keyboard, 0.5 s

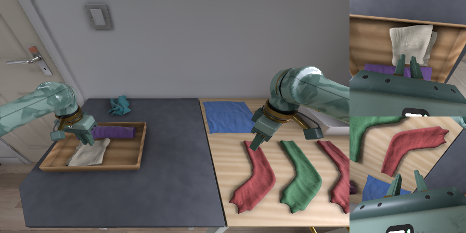R 266 367 281, 0 100 1, -76 1 -65, 35. L -332 433 337, 1 100 0, -99 1 12, 15. Base. Head 0 42. Camera 500, 0 67 74, 100 0 0

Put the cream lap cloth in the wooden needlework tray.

L> a55 r8 w4 e7
